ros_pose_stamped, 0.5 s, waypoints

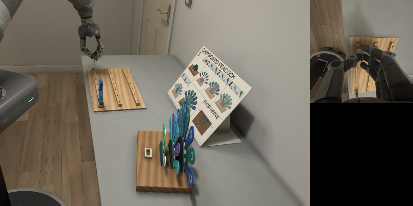R 119 710 111, 15 8 -99, 87 47 17, 0, tips 0 -11 176, 30 7 177, 0 11 179, -30 8 177. Base. Camera 672 -567 694, -12 84 -53, 97 21 11
pose: {position: {x: 0.1192, y: 0.7105, z: 0.1111}, orientation: {x: 0.509, y: 0.856, z: 0.074, w: 0.043}}
gripper: {position: 0.0000}
thumb: {thumb_x: 0.0000, thumb_y: -0.0111, thumb_z: 0.1757}
index: {index_x: 0.0303, index_y: 0.0071, index_z: 0.1771}
middle: {middle_x: 0.0000, middle_y: 0.0109, middle_z: 0.1790}
ring: {ring_x: -0.0303, ring_y: 0.0079, ring_z: 0.1768}
base: {forward: 0.0000, left: 0.0000, turn_left: 0.000}

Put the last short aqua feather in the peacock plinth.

pose: {position: {x: 0.1847, y: 0.6462, z: 0.1358}, orientation: {x: 0.513, y: 0.852, z: 0.049, w: 0.091}}
thumb: {thumb_x: 0.0000, thumb_y: -0.0026, thumb_z: 0.1718}
index: {index_x: 0.0303, index_y: 0.0044, index_z: 0.1760}
middle: {middle_x: 0.0000, middle_y: 0.0019, middle_z: 0.1750}
ring: {ring_x: -0.0303, ring_y: 0.0055, ring_z: 0.1755}
